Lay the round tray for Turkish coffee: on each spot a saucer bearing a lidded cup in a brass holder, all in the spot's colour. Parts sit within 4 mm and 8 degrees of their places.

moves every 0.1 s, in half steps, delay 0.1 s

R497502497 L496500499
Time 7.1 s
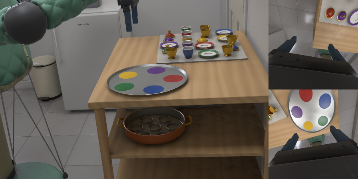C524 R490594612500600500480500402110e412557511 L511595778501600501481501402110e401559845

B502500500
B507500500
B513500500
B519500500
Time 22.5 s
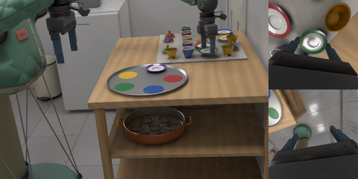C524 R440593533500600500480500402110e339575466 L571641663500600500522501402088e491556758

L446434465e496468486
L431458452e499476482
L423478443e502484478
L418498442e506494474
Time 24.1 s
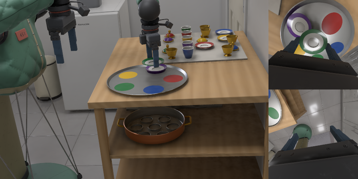C524 R439593533500600500480500402110e340575466 L505635617500600501522501402088e491540736

L417510441e508504429
L419512445e507506431
L423514449e505508430
L439516458e505512440
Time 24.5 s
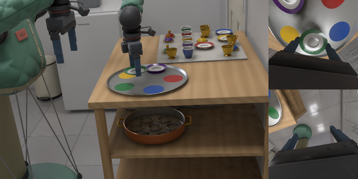C524 R439592533500600500480500402110e340575466 L487638604500600501522501402088e492539722

L459518472e505516455
L476514486e505516471
L490504497
hold
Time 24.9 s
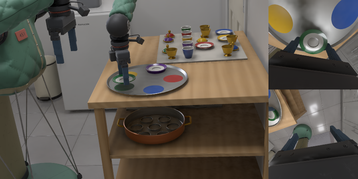C524 R439593533500600500480500402110e340575466 L477643597500600501522501402088e492540713

hold
hold
L499512502
L499524502
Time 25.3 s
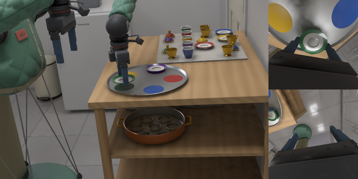C524 R439593533500600500480500402110e340575466 L476642597500600501522501402088e492540713

L497524503
L496516502
L497508500
L499500502
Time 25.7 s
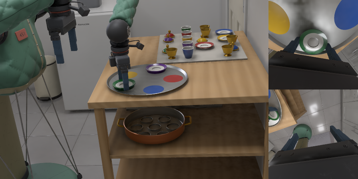C524 R439593533500600500480500402110e340575466 L476648597500600501522501402088e493543712

hold
hold
L499500502500500500522
hold
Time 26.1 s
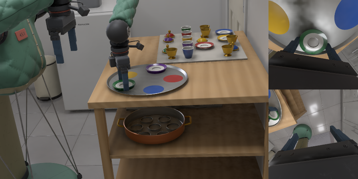C524 R439593533500600500480500402110e340575466 L476648597500600501522501402088e493543712

hold
hold
L497494503
L501478506
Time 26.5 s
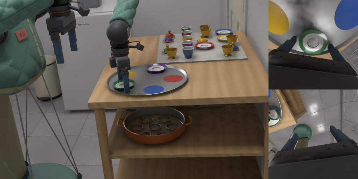C524 R439593533500600500480500402110e340575466 L476648597500600501522501402110e493543712

L507460511498502499500e497488513
L525446530498506499500e495482535
L541444551500512500500e496486556
L559456568500516500500e498500570
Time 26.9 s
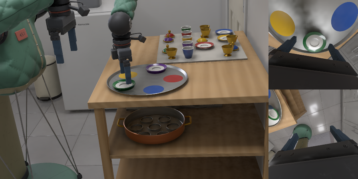C524 R439593533500600500480500402110e340575466 L480640601500600500519500402110e492540717

L567474577500516500500e500514574
L573486582500518500500e498520576
L571492580500520500500e498520570
L570494579500518500500e497524564
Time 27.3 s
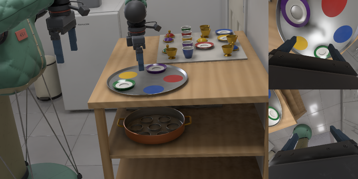C524 R439593533500600500480500402110e340575466 L496635617500600500505500400110e491540735

L571494580500518500500e494522562
L573494582500518500500e492522561
L570494579501518498500e493522553
L571494578501518498500e492522548
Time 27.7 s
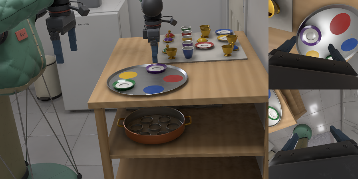C524 R439592533500600500480500402110e340575466 L512634634500600500491500400110e489543752

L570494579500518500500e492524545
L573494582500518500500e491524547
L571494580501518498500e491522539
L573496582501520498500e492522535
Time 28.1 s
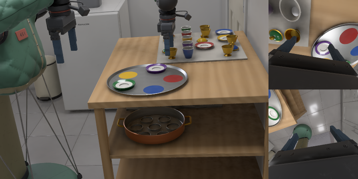C524 R439592533500600500480500402110e340575466 L529633651500600500477500403110e486547765

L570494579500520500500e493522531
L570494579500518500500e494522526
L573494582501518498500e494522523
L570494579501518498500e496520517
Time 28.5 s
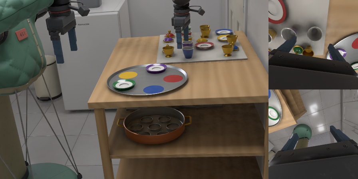C524 R439593533500600500480500402110e339575466 L545633668499600500463500407110e484551775

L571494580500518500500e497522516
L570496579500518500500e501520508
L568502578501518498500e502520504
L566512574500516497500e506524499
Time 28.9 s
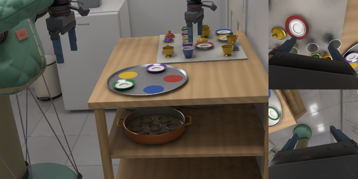C524 R439593533500600500480500402110e339575466 L564633687499600500448500414110e481555781

L557524566500514497500
L531534538500508500500
L510538513500504500500
L500524503
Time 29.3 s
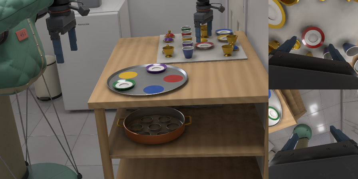C524 R439592533500600500480500402110e339575466 L572639695499600500443499418110e482559782

hold
hold
hold
L499512502
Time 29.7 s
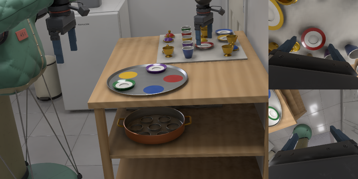C524 R439593533500600500480500402110e339575466 L572641695500600500442500418110e482561782

L499526502
L499526502
L499518502e511508483
L497510500e508508486
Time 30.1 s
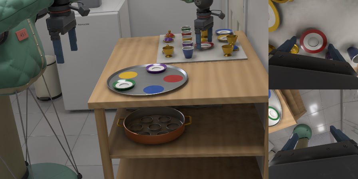C524 R440593533500600500480500402110e339575466 L572646695500600500442500418110e483563782

L497500500e508508486
hold
hold
L499498502500500500460
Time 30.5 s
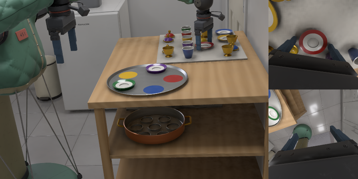C524 R439593533500600500480500402110e339575466 L572647695500600500442500418110e483563781

L497498503500500500460
L497496503500500500460
L499496502500500500460
L499494502500500500490
L497478500500500500490
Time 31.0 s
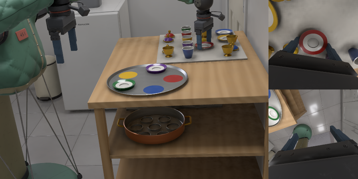C524 R439593533500600500480500402110e339575466 L572647695500600500442500418091e483563781

L497456497500500500490
L490430487500498500500
L481416472e503466480
L470428448500496500500e509468469
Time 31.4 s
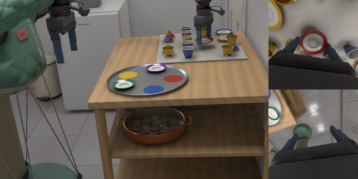C524 R439593533500600500480500402110e339575466 L572638694500600500443500418091e482559782

L462446426500494500500e515476458
L455474412500494500500e522488451
L451496407500494500500e525492443
L450508406500494500500e526500442
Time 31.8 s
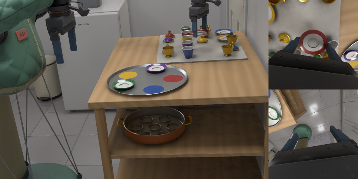C524 R439593533500600500480500402110e339575466 L563627678500600500446500416091e483552776

L451508407497494500500e526500439
L450510406497494500500
L450508409500494500500
L448510405500494500500e526504426
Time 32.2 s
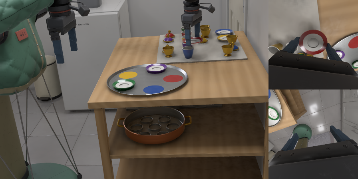C524 R439593533500600500480500402110e339575466 L551630655500600500450500413091e489550761

L450510403500492500500e524500422
L451508407500494500500e522504425
L450510409497494500500e522506418
L451512407498494499500
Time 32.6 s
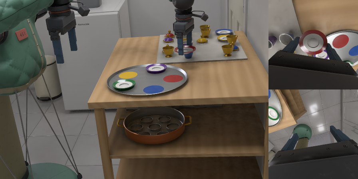C524 R439593533500600500480500402110e340575466 L541632636500600501454501411091e492549750

L451512407500494500500
L452518413500494500500e516516416
L457526419498494499500e514516419
L470530445e511522442
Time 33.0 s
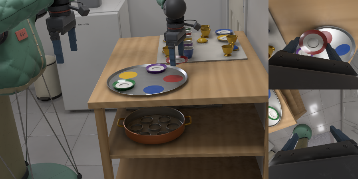C524 R439593533500600500480500402110e340575466 L529637613500600501459501409091e495550730

L483530471499498502500e509526456
L492516491e506522477
hold
hold
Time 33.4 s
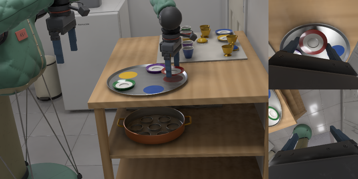C524 R439593533500600500480500402110e340575466 L526643607500600500461500408091e496552726

hold
L499512502
L499526502
L499526504
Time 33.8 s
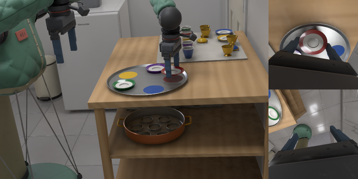C524 R439592533500600500480500402110e340575466 L526644607500600500461500408091e496553725

L499516504
L497506503
hold
hold
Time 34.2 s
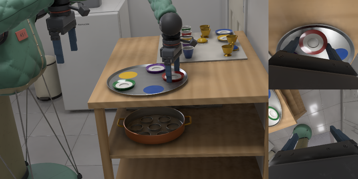C524 R439593533500600500480500402110e340575466 L526648607500600500461500408091e496556725

hold
L499500502498500499519
hold
hold
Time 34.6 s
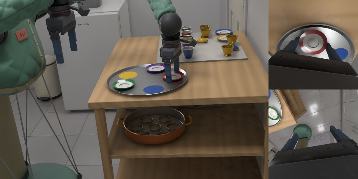C524 R439593533500600500480500402110e340575466 L526648607500600500461500408091e496556725

L499498502500500500500
L499492502
L499476504
L502458510e498486496
